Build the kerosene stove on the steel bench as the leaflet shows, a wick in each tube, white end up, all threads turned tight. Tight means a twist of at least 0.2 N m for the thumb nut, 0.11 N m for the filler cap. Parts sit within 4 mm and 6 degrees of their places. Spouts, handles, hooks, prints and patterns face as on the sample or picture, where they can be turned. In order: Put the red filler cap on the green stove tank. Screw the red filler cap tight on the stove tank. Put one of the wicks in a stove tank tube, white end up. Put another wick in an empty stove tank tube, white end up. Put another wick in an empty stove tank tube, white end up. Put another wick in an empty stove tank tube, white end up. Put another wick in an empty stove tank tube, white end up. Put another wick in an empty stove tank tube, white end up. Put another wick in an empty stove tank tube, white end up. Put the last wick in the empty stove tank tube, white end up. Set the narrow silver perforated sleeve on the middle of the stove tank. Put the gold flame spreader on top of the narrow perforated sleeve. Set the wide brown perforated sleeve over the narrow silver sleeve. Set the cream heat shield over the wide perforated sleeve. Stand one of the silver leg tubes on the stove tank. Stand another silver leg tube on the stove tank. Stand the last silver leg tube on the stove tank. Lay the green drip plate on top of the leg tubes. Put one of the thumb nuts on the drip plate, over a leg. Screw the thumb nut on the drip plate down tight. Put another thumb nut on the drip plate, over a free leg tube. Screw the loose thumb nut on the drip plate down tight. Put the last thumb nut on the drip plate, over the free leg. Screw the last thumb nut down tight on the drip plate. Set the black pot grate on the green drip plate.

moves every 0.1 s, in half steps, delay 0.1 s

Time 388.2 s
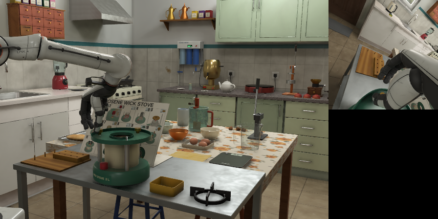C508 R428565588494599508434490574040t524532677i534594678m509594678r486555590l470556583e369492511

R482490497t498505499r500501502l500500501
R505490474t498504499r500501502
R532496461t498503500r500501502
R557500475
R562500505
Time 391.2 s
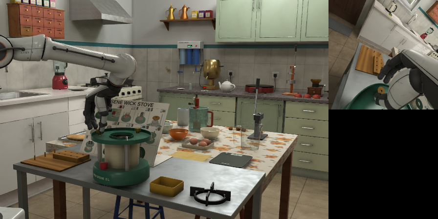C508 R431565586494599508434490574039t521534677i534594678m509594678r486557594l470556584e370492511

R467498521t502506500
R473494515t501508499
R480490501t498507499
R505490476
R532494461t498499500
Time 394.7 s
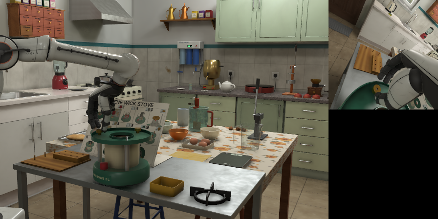C508 R434565587493599508433490574036t519536677i534594678m509594678r486557594l470556584e373493513

R462500494t503503500
R464500512t503504500
R469498521t502506499
R473494515t501507499
R480492499t499507499
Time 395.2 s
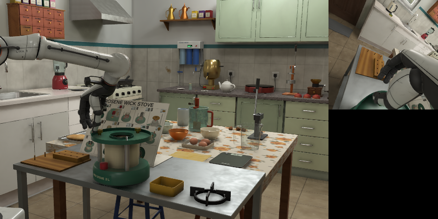C508 R427564589493599508434490574036t524537677i534594678m509594678r486557594l470556584e368492511

R505492474t498502500
R532494459t498499500
R557498475t499497500
R562500507
R544502538
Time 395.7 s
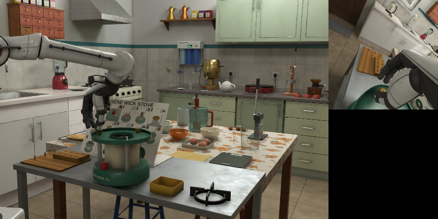C508 R435563584493599508434489574034t522539676i534594678m509594678r486557594l470556584e373493512

R518502551
R497504530
R488508497
R479506475
R475500471
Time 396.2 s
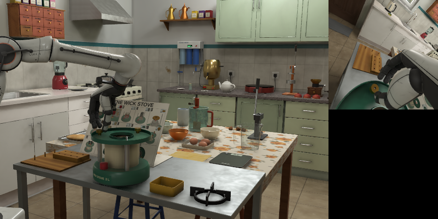C508 R436565589493599508433490574035t519538676i534594678m509594678r486557594l470556584e375494514

R467500481
R462500494
R464500512t503504500
R469498521t502505500
R473494515t501507499
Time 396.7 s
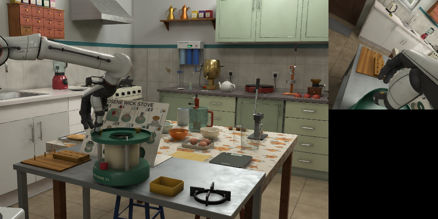C508 R428565587494599508434490574038t523535677i534594678m509594678r486557594l470556584e369492511

R480492501t499506499
R505492476t498502499
R532496461t498499500
R555498476t499498500
R562500505
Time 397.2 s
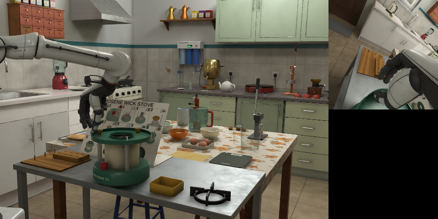C508 R432563583493599509434489574033t522540676i534594678m509594678r486557594l470556584e370492511

R544500538
R518502551
R495504528
R486508495
R479506475
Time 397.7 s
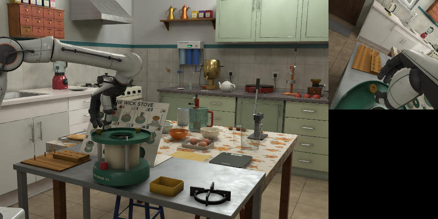C508 R437565590493599507433490574033t520539676i534594678m509594678r486557594l470556584e376494515

R475502473
R467500481t503500501
R462500494t504502500
R464500512
R469500521t503505499
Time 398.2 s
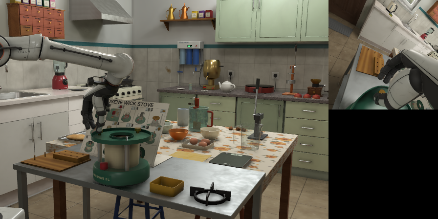C508 R429565587494599508434490574038t522535677i534594678m509594678r486557594l470556584e369492511

R473494515t501506499
R480490501t499506499
R505490476t498502500
R532496459t498499500
R555500476
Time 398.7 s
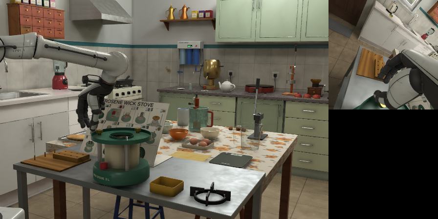C508 R428563584494599508434490574032t522540676i534594678m509594678r486557594l470556584e367492510

R562500505
R544500538
R518502551
R497504530
R488508497
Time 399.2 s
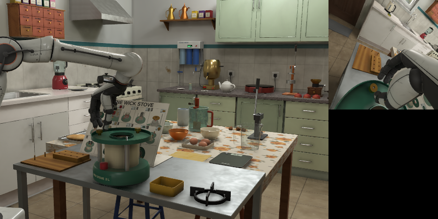C508 R438564591492599507433489574034t521539676i534594678m509594678r486557594l470556584e377495515

R479506475
R475500471
R467500481
R462500494t504501500
R464500512t504503500
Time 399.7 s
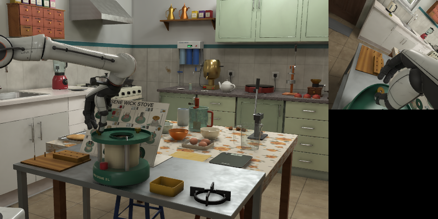C508 R431565586494599508434490574038t520535677i534594678m509594678r486557594l470556584e370492511

R469500521
R473496515t501506500
R480492501
R505492478t498502500
R530494463500500500500t498499500
